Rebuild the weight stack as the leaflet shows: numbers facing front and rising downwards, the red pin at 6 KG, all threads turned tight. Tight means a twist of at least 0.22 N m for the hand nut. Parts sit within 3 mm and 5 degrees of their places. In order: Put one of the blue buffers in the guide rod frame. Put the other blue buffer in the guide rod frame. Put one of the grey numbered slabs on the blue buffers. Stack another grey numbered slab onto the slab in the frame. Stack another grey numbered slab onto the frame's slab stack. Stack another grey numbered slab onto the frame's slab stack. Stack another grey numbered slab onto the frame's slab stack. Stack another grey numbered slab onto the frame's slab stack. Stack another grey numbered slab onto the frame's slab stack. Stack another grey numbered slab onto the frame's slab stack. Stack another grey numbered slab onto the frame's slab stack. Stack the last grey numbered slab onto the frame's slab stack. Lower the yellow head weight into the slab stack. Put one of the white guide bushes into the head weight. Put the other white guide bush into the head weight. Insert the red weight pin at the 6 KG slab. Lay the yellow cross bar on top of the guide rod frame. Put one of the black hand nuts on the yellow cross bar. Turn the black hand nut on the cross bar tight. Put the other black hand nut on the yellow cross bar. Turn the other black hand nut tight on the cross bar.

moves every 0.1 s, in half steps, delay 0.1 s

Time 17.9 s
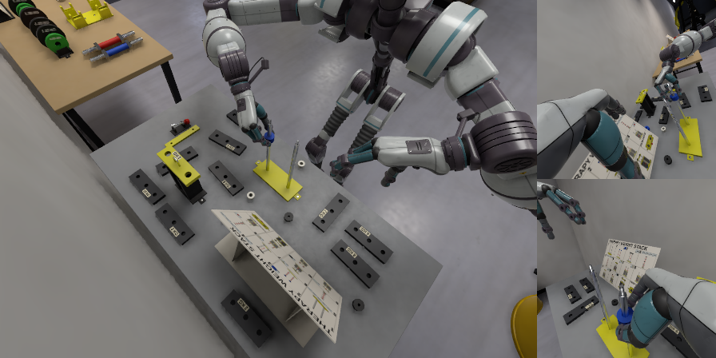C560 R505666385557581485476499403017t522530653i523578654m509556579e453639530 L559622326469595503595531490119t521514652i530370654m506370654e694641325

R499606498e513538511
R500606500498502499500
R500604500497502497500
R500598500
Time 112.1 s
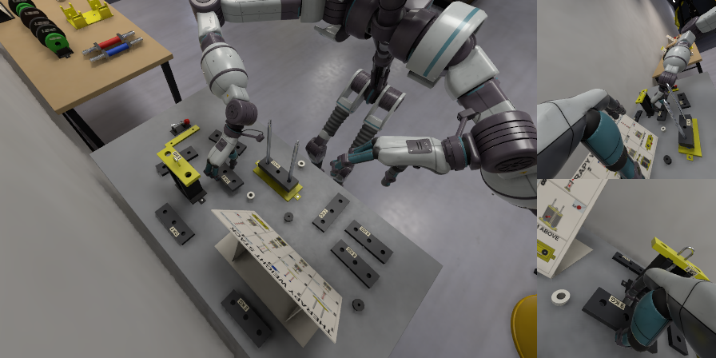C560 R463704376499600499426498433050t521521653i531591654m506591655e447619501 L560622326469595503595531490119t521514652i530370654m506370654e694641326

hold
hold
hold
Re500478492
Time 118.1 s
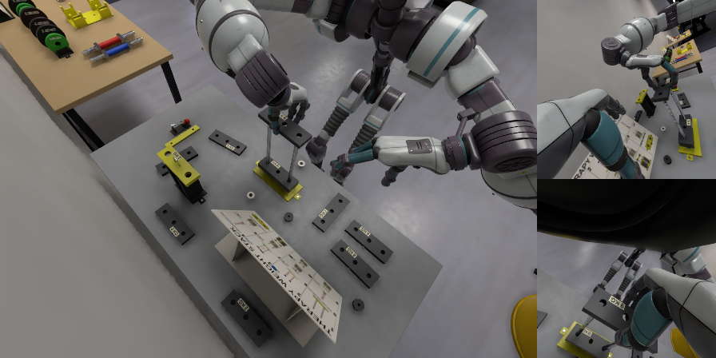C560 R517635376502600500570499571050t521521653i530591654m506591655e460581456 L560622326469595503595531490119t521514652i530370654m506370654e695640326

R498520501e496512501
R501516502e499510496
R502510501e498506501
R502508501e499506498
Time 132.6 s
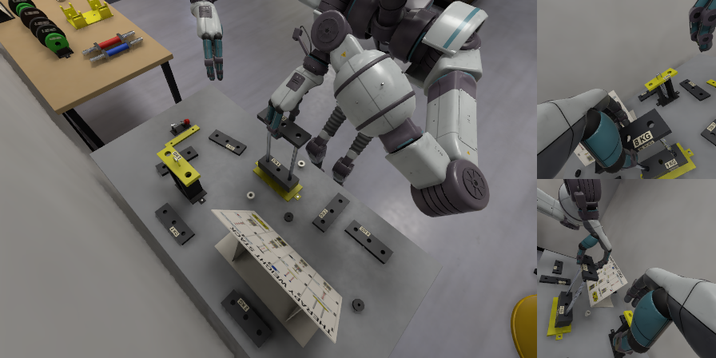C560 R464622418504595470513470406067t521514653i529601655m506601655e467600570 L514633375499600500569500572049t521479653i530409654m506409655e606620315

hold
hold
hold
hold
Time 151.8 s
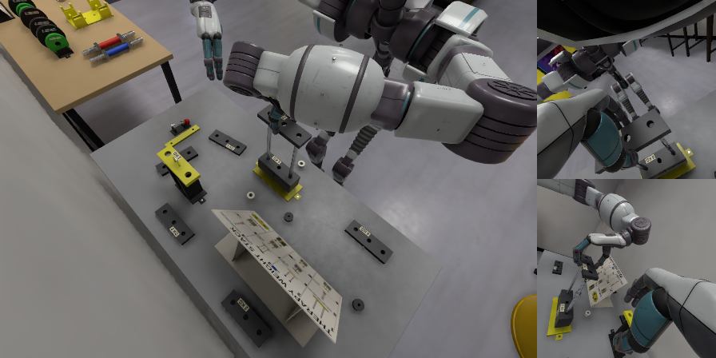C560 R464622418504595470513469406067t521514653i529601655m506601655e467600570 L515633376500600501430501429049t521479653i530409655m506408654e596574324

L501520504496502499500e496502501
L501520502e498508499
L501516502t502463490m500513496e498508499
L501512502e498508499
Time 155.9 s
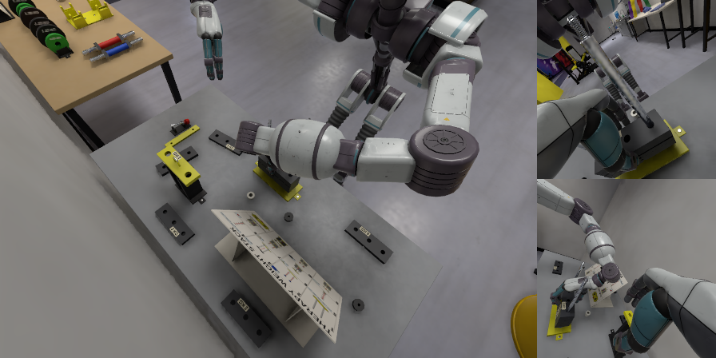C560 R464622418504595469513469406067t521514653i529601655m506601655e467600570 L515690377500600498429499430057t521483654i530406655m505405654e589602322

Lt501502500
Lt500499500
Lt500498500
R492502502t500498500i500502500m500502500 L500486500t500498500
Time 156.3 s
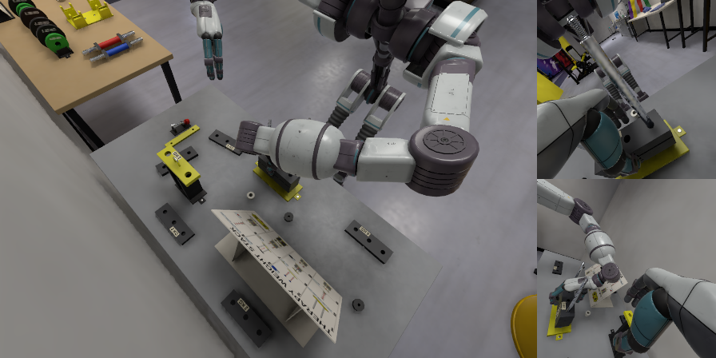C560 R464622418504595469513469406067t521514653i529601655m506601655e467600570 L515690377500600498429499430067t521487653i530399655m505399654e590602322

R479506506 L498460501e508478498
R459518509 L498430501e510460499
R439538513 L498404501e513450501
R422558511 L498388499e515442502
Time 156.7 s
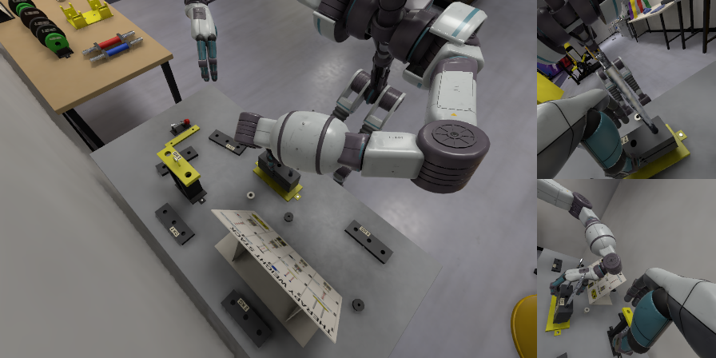C560 R457625420504595469513469406070t521513653i530603655m506603655e467601570 L515679377500600498429498430066t521485653i530399655m505399654e591597322

R413574508 L500384500e514440504
R411582500 L501382496501490498500e523442502
R410584492 L506380490503472497500e537442498
R415588485502496501500 L516390477507454496500e563454487
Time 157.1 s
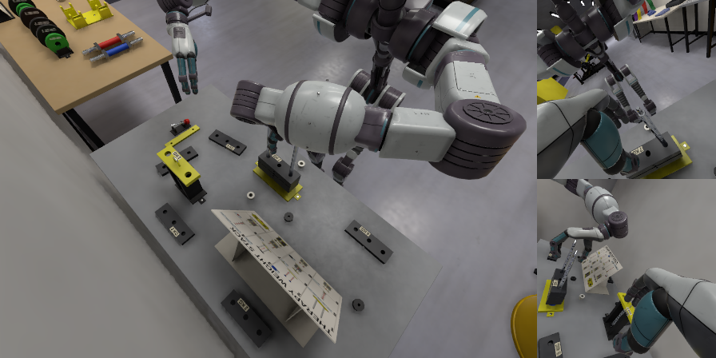C560 R439641421505595469513469406070t521513653i530603655m506603655e466603569 L516653376500600499433499426066t521485653i530399655m505399654e595585322

R419588477507490502500 L528402461509440495500e591466477
R422590468509484504500 L539422447509434495500e608480472
R427592460512480505500 L547440439512432497500e625490471
R429592454514476506500 L551454436512432499500e639494476
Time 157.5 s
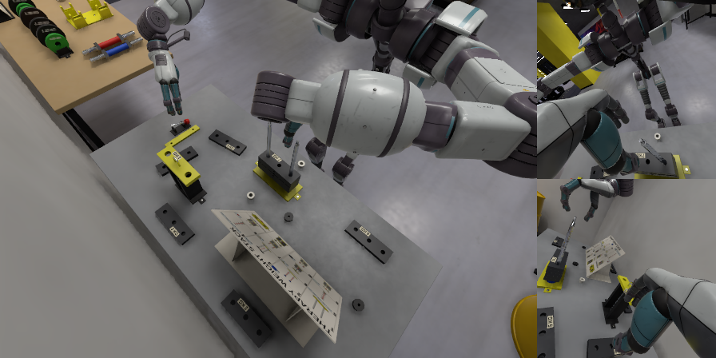C560 R421660415507596474522473406070t521513653i530603655m506603655e459603556 L522633368502600504471505404066t521485653i530399655m505399654e612576318

R434592450516472506500 L554464433510432499500e640504481
R443590443517470508500 L558472432510432499500e644512489
R449590435517470510500 L559476429511432501500e651516497
R460590432517468510500 L560482431512432505500e651524505
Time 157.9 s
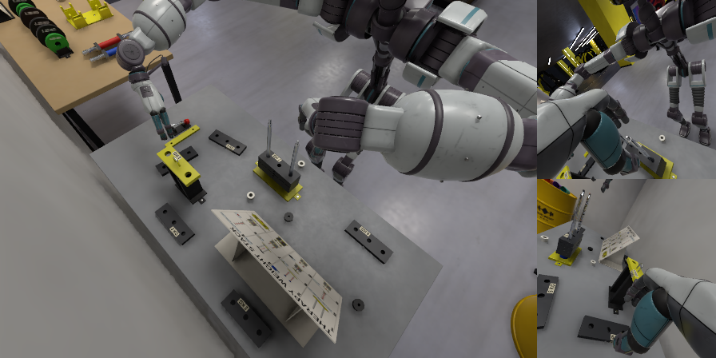C560 R408680405507599486543484411070t521513653i530603655m506603655e449606530 L534626355499599512521512403066t521485653i530399655m505399654e642576314

R472584431515468510500 L560484431510432506500e648544510
R486572442513474511500 L560488433508432506500
R496552457511480509500 L557490436508432508500
R502528477506488507500 L554490441507432509500
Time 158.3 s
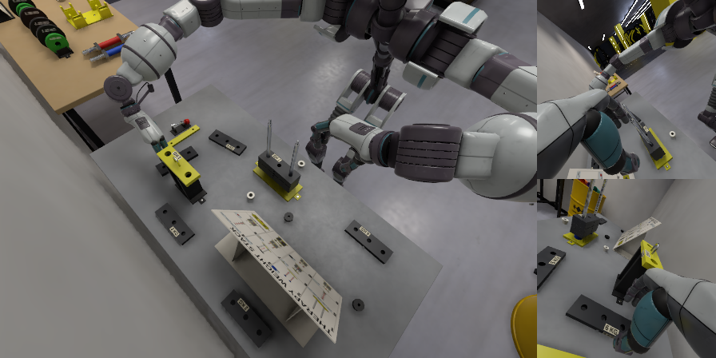C560 R403698392503600496561495421070t521513653i530603655m506603655e446614499 L546623340487598516565520427066t521485653i530399655m505399654e674584317

R502510491 L553496446505432509500
L547498454503436510500
R500498500501500502500 L538500464502440508500
L524502475500450508500
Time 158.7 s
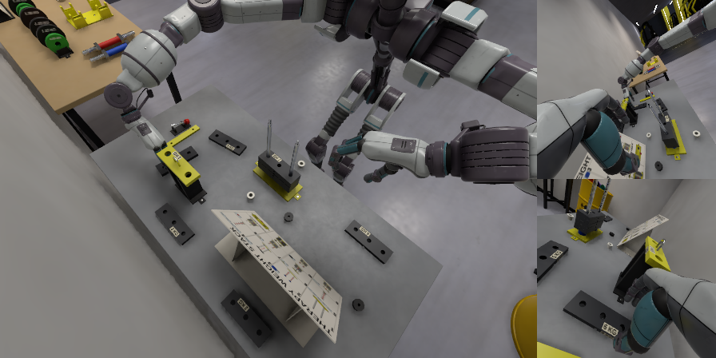C560 R403700390501600498564498423070t521513653i530603655m506603655e447616493 L556621328475596511590527467066t521485653i530399655m505399654e699593325

L513504486500462506500
R498502501 L505504495499478502500
L499502498498492501500
L498500501498498501500
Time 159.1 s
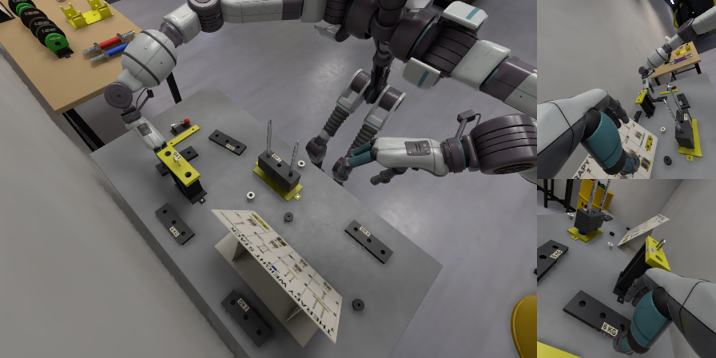C560 R403700390501600498564498423070t521513653i530603655m506603655e447615493 L559622325470595504595531489066t521485653i530399655m505399654e710598331

hold
hold
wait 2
L501502498
hold
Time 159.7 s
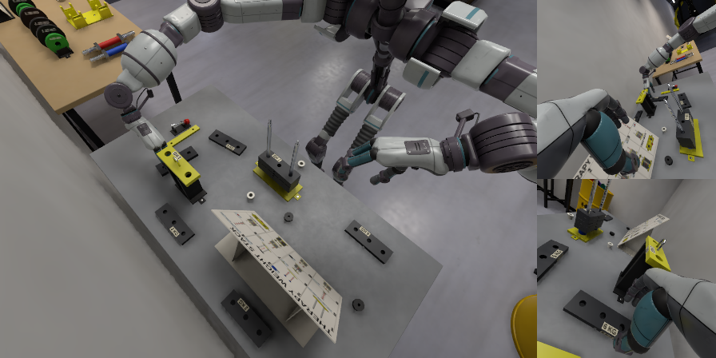C560 R403700390501600498564498423070t521513653i530603655m506603655e447615493 L558622325469595504595531489066t521485653i530399655m505399654e710598331

hold
hold
R518510514
R536522525e498492546
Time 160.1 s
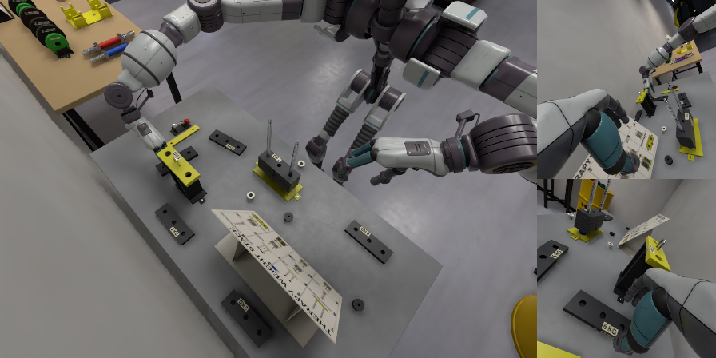C560 R403700390501600498564498423070t521513653i529603655m506603655e447615493 L559622325469595504595531489066t521485653i530399655m505399654e710599331

R537536527
R528542519
R516548512
R505542503
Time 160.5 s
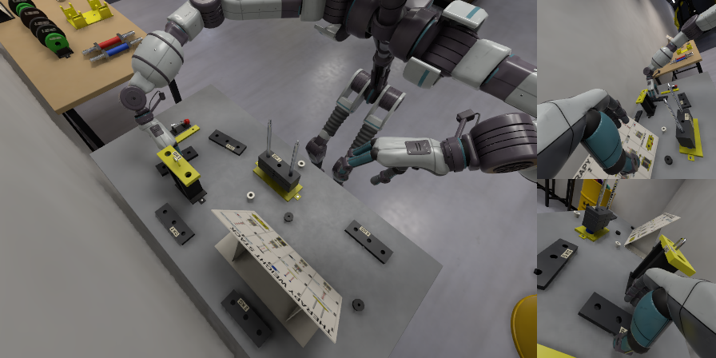C560 R411708395501600499564498423070t521513653i529603655m506603655e446616501 L559622325469595504595531489066t521485653i530399655m505399654e710598331

R499532498
R500524500
hold
R501504502
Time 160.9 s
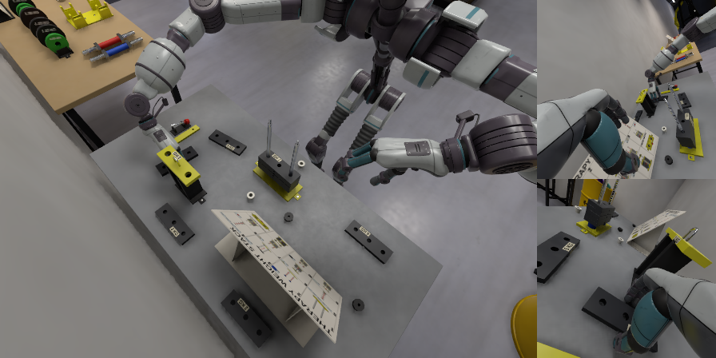C560 R411714395501600498564498423070t521513653i529603655m506603655e447620500 L559622325469595504595531489066t521485653i530399655m505399654e710598331

hold
Rt501500500
Rt501502500i500498500m500498500
Rt501506500i500495500m500495500
Rt501509500i500492500m500491500
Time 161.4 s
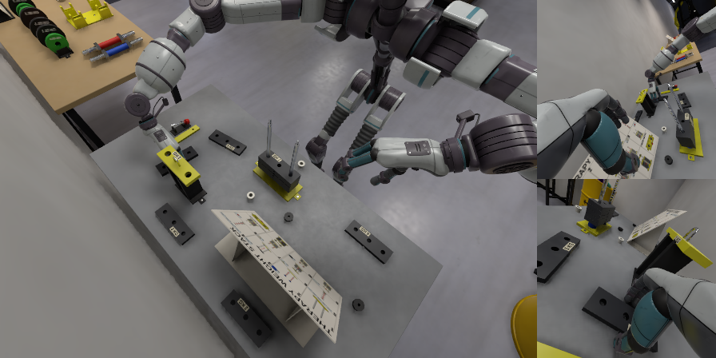C560 R411714395501600499564499423069t521513653i529602655m506602655e447620500 L559622325469595504595531489066t521485653i530399655m505399654e710598331

Rt501512500i500490500m500490500
Rt500511500i500489500m500489500
Rt500511500i500497500m500499500
Rt500505499i500496499m500498499
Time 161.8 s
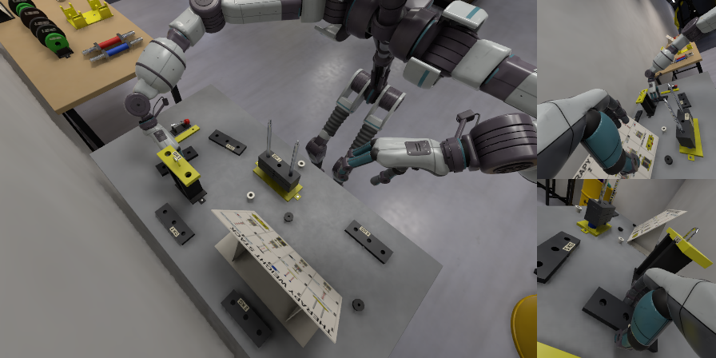C560 R411714395501600499564499423053t521520654i529593655m506593655e447620500 L559622325469595504595531489066t521485653i530399655m505399654e710598331

Rt501519497i500488498m500494498
Rt503531492i500479495m501488496
Rt503535491i500476494m501487496
Rt503537490i500475494m500485496
R500500500
R500496500
hold
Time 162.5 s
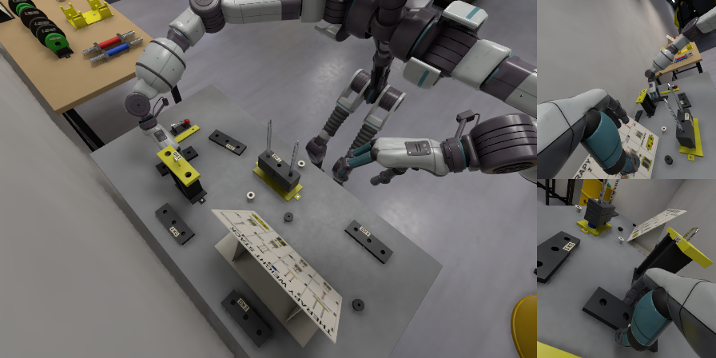C560 R411714395501600499564499423050t521522653i530592655m505592654e447620500 L559622325469595504595531489066t521485653i530399655m505399654e710598331

R500496500
R500492500
R500484500e498486501
R500470500
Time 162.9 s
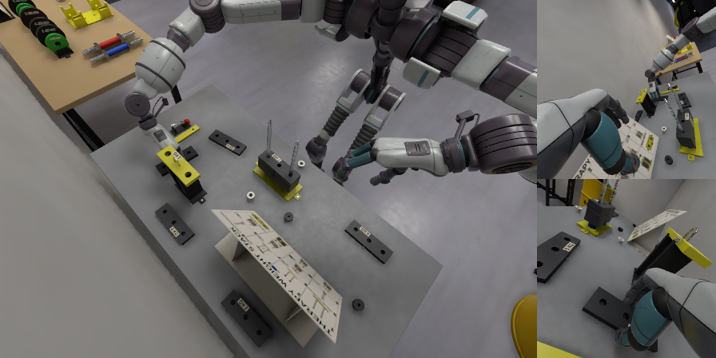C560 R411714395501600499564498423050t521522653i530592655m505592655e447620500 L558622325469595504595531489066t521485653i530399655m505399654e710598331

R502454499
R502450499
R502448499 L502500501
R502464499
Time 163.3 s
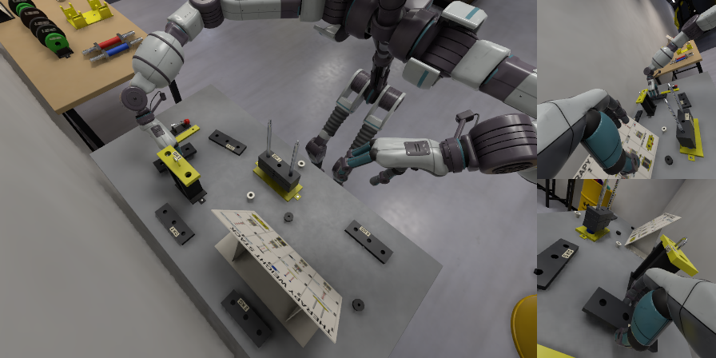C560 R411707395501600498564498423050t521522653i530592655m505592655e446616502 L558622325469595504595531489066t521485653i530399655m505399654e710599331

hold
R501496502
hold
R501488504
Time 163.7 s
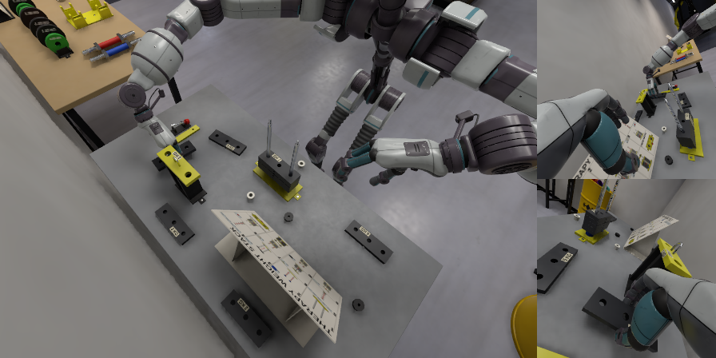C560 R411704395501600498564498423050t521522653i530592655m505592655e446615503 L558622325469595504595531489066t521485653i530399655m505399654e710599331

R504472513500506500500e501478525
R506448527500516500500e500464550
R515420539500528500500e505448586
R525400545500540500500e511442605
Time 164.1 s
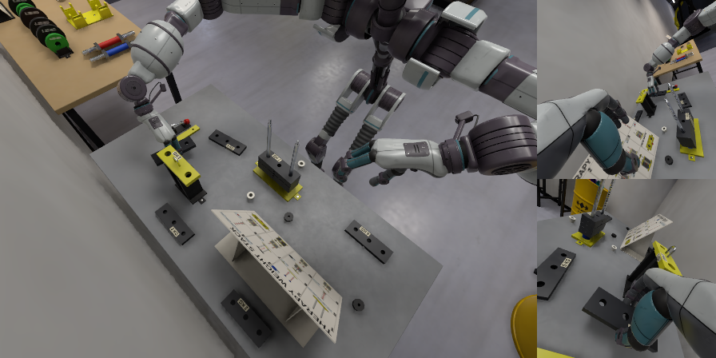C560 R411698399501600499558499418050t521522653i530592655m505592655e446611508 L558622325469595504595531489066t521485653i530399655m505399654e710599331

R536388540498550501500e520436615
R547386533498556501500e526436609 Le500500500
R555394518500556500500e530440591
R557406509499552498500e528446571
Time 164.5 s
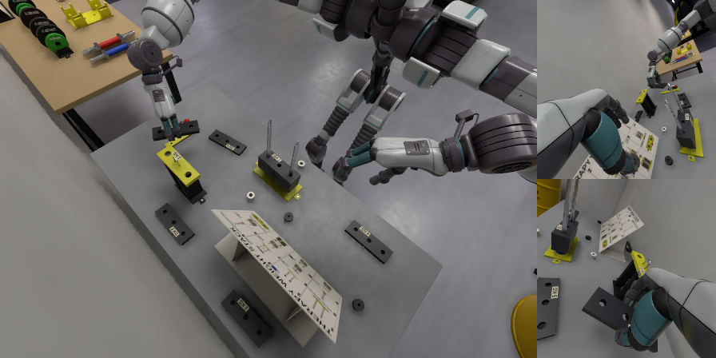C560 R419676407499600499523499403050t521522653i530592655m505592655e450598531 L558622325469595504595531489066t521485653i530399655m505399654e710598331

R556416501499550498500
R557418496498548499500
R560424493500546500500e513486530
R566426490500548500500e505506517
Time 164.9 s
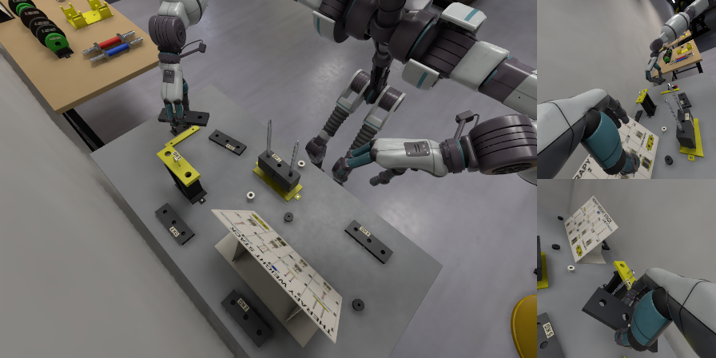C560 R431659407499600499487499401050t521522653i530592655m505592655e456588543 L558622325469595504595531489066t521485653i530399655m505399654e710599331

R570428484500550500500e498510501
R579430480502552499500e491504484
R588424473500552500500e490476457
R599428466500548500500e490448436
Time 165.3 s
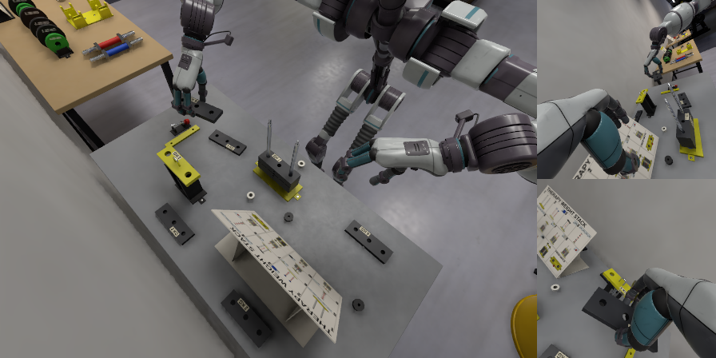C560 R446645404499600499451499413050t521522653i530592655m505592655e455589544 L558622325469595504595531489066t521485653i530399655m505399654e710598331

R606434462502540499500e491436417
R609442459502530499500e494434410
R610450457e500432411
R610460455e504438410
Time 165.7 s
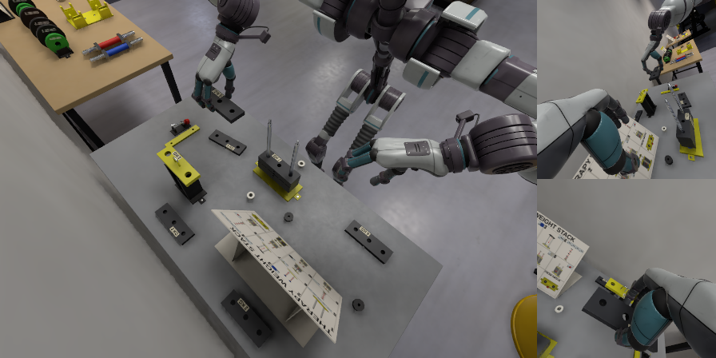C560 R469633396498600499430498429050t522522653i530592655m505592655e454578529 L558622325469595504595531489066t521485653i530399655m505399654e710599331

R611468452502500499500e505444407
R613478452e511448397
R613488450e516450394
R608496449e520454393
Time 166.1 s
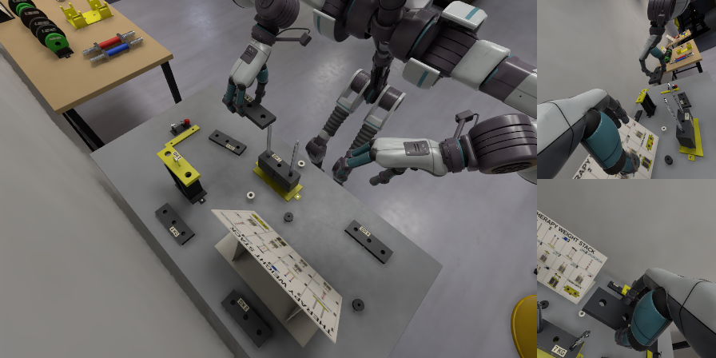C560 R493628386498600500429499429050t521522653i530592655m505592655e455566509 L558622325470595504595531489066t521485653i530399655m505399654e710599331

R601508453e522464394
R587514461e522474407
R561520474e516488431
R536516486e509498458
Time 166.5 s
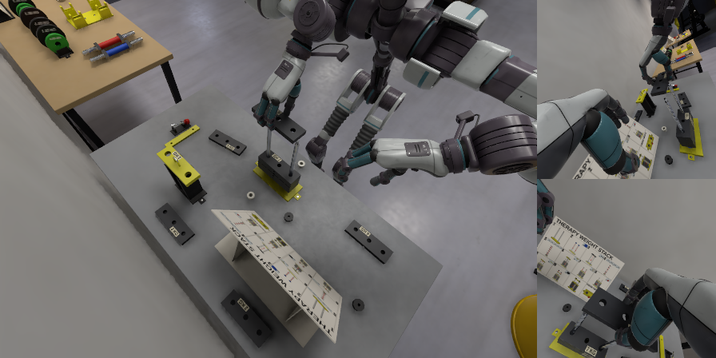C560 R513631376498600501430499429050t522522653i530592655m505592655e459558487 L559622325470595504595531489066t521485653i530399655m505399654e710599331

R513506496e504500484
Re502498499
hold
hold
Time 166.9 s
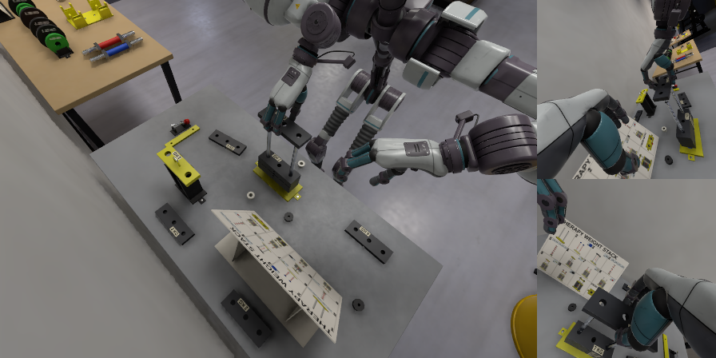C560 R516634375499600501429499429050t522522653i530592655m505592655e461558481 L558622325469595504595531489066t521485653i530399655m505399654e710599331

hold
hold
hold
hold
R501502502499500498500
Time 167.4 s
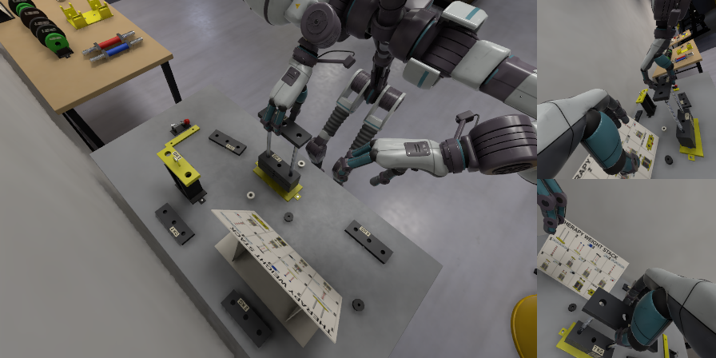C560 R516634375499600501430499429050t522522653i530592655m505592655e460558481 L558622325469595504595531489066t521485653i530399655m505399654e710599331

R501512504499498496500
R501520504
R501522502499500498500
R500518500
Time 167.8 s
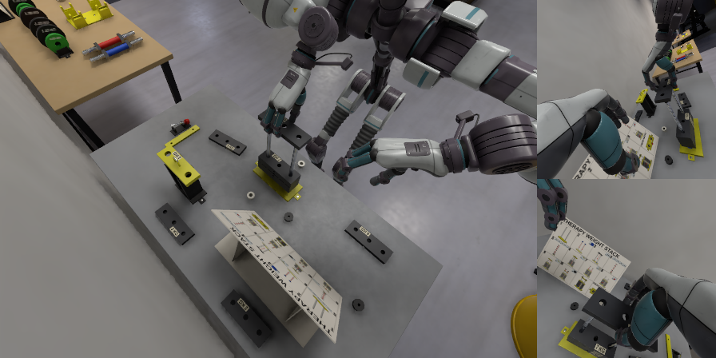C560 R516637376500600500430500428050t522522653i530592655m505592655e459561481 L558622325469595504595531489066t521485653i530399655m505399654e710599331

R502512499e500504494
R502510501e501502496
R501508504e501502498
R501502502e501502498
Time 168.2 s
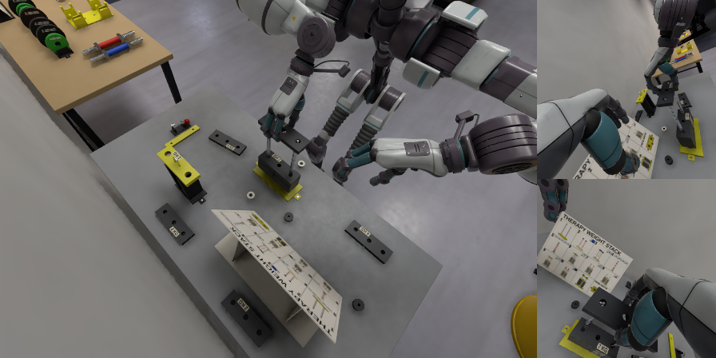C560 R516642375501600500430501429050t522522653i530592655m505592655e458563480 L558622325469595504595531489066t521485653i530399655m505399654e710599331

Re502498499
hold
hold
hold
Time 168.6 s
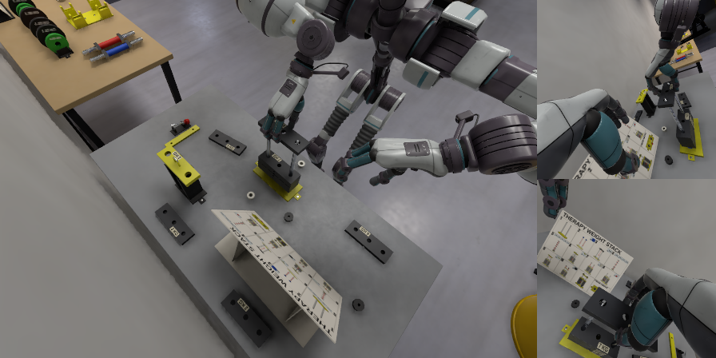C560 R516643376501600500430501429050t521522653i530592655m505592655e458563480 L558622325469595504595531489066t521485653i530399655m505399654e710599331

hold
R501516502
R500542500
R500564500e492532479
R500570500e494534477
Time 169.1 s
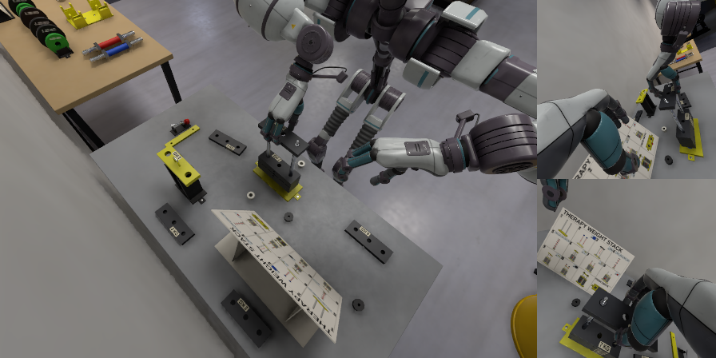C560 R516648376501600500430501429050t521522653i530592655m505592655e457566479 L559622325469595504595531489066t521485653i530399655m505399654e710599331

R502574501e493540475
R502576501e493542475
R500574500500500500500e494540477
R500574500e495542476
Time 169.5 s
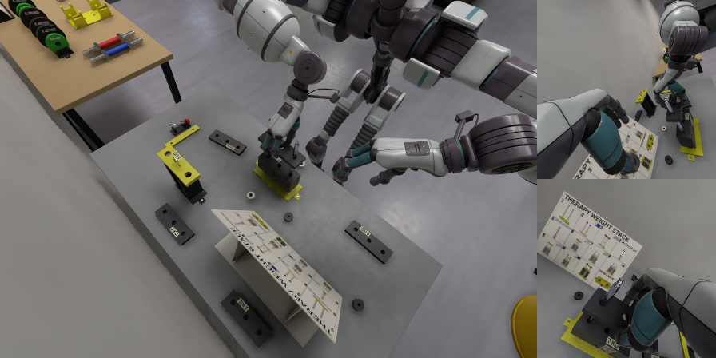C560 R516664376501600500430501429050t521522653i530592655m505592655e456574473 L558622325469595504595531489066t521485653i530399655m505399654e710599331

R500566500e495540481
R501554502e498534484
R501540502
R501532502
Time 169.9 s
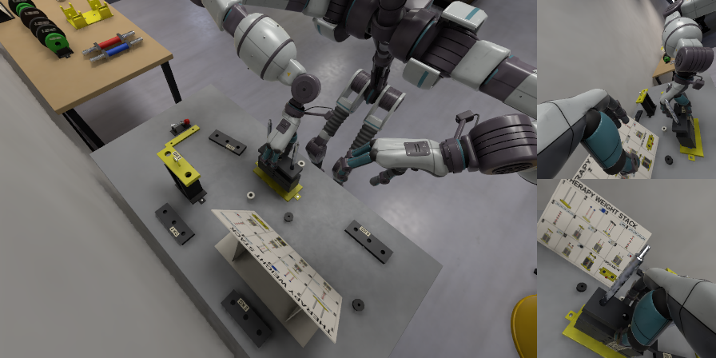C560 R516680376501600501430501429050t521522653i530592655m505592655e455583468 L558622325469595504595531489066t521485653i530399655m505399654e710599331

R500520500
R502514501
R502504499
hold
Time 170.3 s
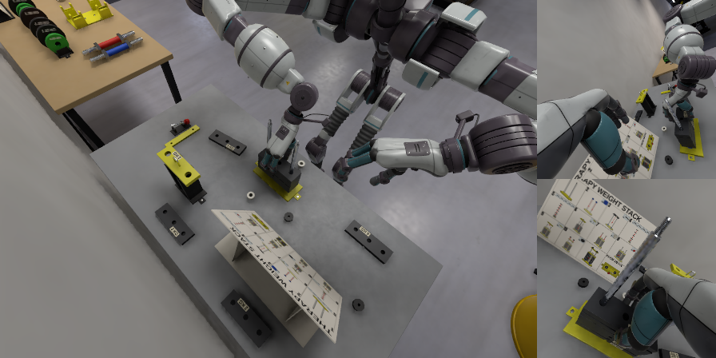C560 R516687376501600500430501429050t521522653i530592655m505592655e454588467 L558622325469595504595531489066t521485653i530399655m505399654e710599331

R501496502
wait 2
R501500502t502519497i499487498m501493499
Rt500499500i500499500m500499500
Ri500501500m500501500
hold
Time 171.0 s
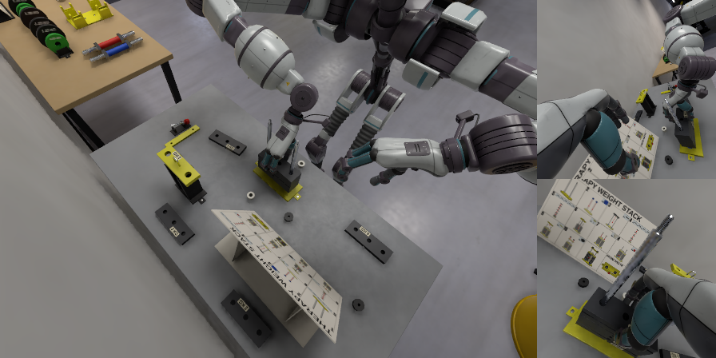C560 R516687376501600500430501429051t522521653i530592655m506593655e454589467 L559622325469595504595531489066t521485653i530399655m505399654e710599331

Rt500500499i500501500m500501500
Rm500501500
Rt500496500i500504500m500505500
Rt500493500i500508499m500509499
Ri500508499m500507499
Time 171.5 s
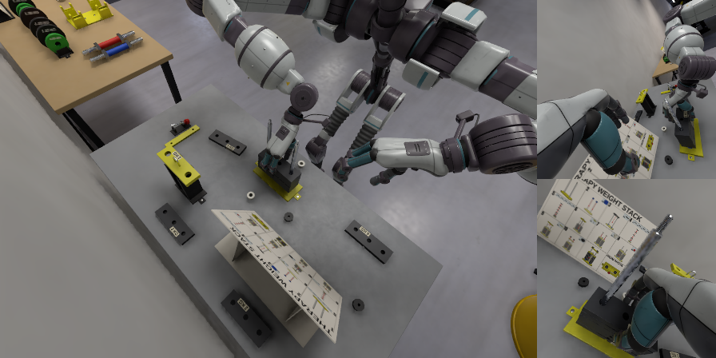C560 R516687376501600500430501429059t521518653i530597655m505597655e454589467 L559622325469595504595531489066t521485653i530399655m505399654e710599331

Rt500498500i500503500m500502500
hold
hold
R500486500e506482498
R500458500t500501500
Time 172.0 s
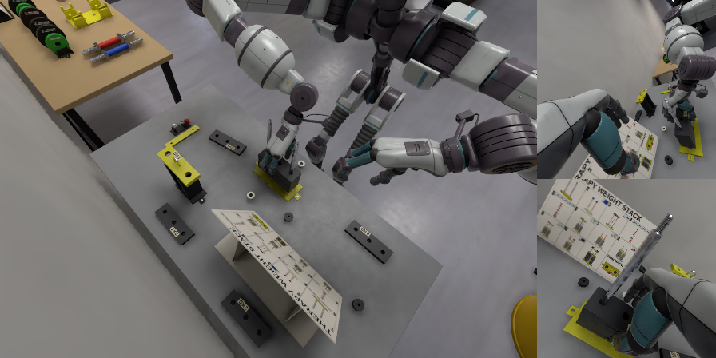C560 R516687376501600500430501429067t521514653i530601655m505601655e454589467 L559622325469595504595531489066t521485653i530399655m505399654e710599331

R501422498
R500396500e508438529
R500380500501498502500t500498500i500502500m500502500e512424534
R502376501502492501500e512426542
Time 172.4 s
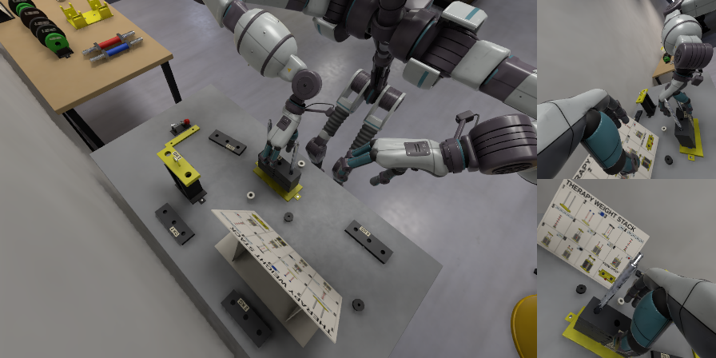C560 R516672376501600500430501429066t521515653i530601655m505601655e455579471 L558622325469595504595531489066t521485653i530399655m505399654e710599331

R504386513502476499500e503444570
R505398532500452500500e493464608
R506416552500436500500e485488633
R505436569499428498500e485516646
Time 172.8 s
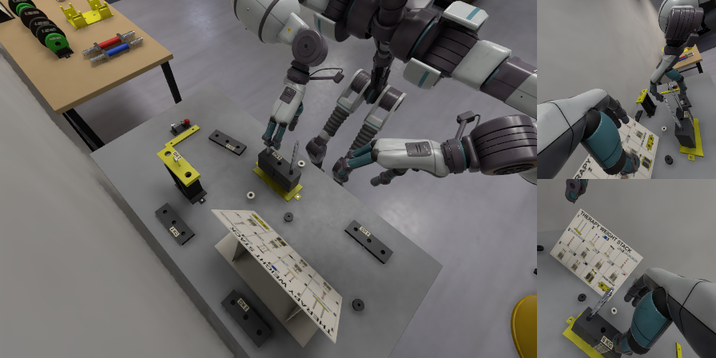C560 R517648379500600501445500417070t521513653i530603655m505603655e456567486 L559622325469595504594531489066t521485653i530399655m505399654e710599331

R503454576499428498500e487534645
R498472575499430498500e492548633
R495488570501430498500e496552618
R489500563501434498500
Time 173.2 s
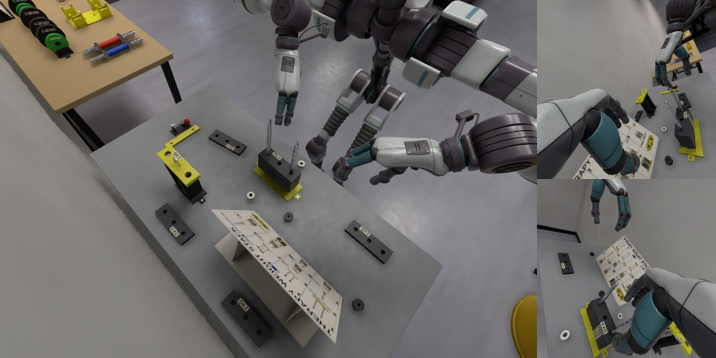C560 R518637394499600500494500400070t521513653i530603655m505603655e453572515 L558622325469595504594531489066t521485653i530399655m505399654e710599331

R483506559501436498500e497570578
R478516556501436498500e496580559
R473524553501434498500
R467534551503432497500
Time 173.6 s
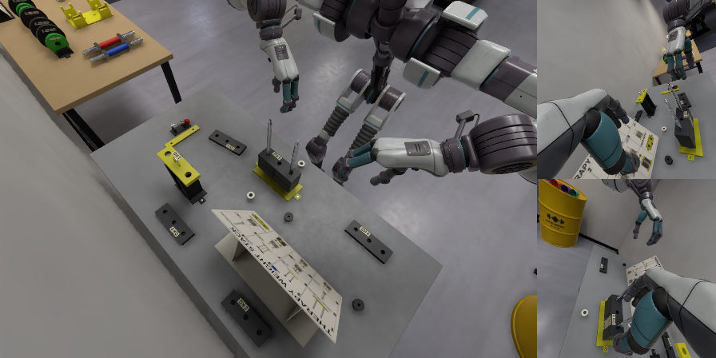C560 R515637407499600499542500409070t521513653i530603655m505603655e453586533 L559622325469595504594531489066t521485653i530399655m505399654e710599331

R461540546504432499500
R455548540502430499500e496540499
R451558534504428499500e491532484
R445566528504426499500e488528464
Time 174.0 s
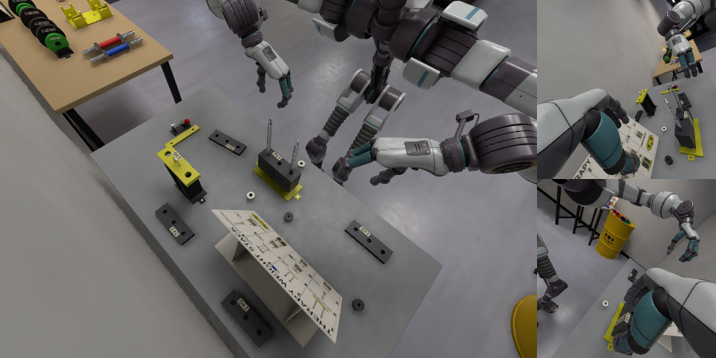C560 R507645417500600498581499441070t521513653i530603655m505603655e452597538 L559622325469595504595531489066t521485653i530399655m505399654e710599331

R439572521504426499500e485528452
R433578513504428501500e483528440
R429586507504428501500e482528430
R427590500504426501500e484526419
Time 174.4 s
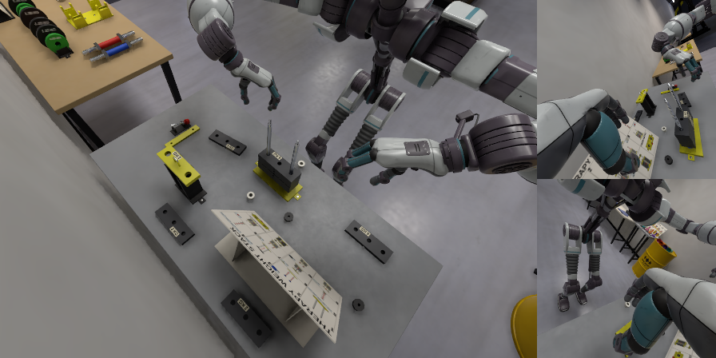C560 R494659422502600498600498491070t521513653i530603655m505603655e450603531 L559622325469595504595531489066t521485653i530399655m505399654e710599331

R426596496505426503500e485528417
R424598488503426503500e489518408
R425604484503428503500e492520405
R434596479504430505500e496524412
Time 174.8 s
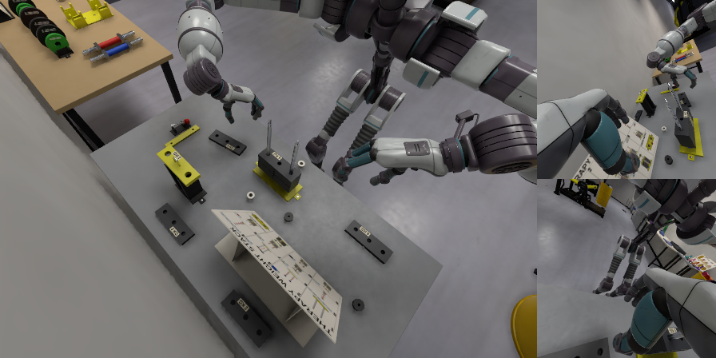C560 R478679421503600499590497544070t521513653i530603655m505603655e447609514 L559622325470595504595531489066t521485653i530399655m505399654e710599331

R446592484504434505500e499530423
R463570487501446504500e502522439
R481550493501462504500
R493526498502480506500
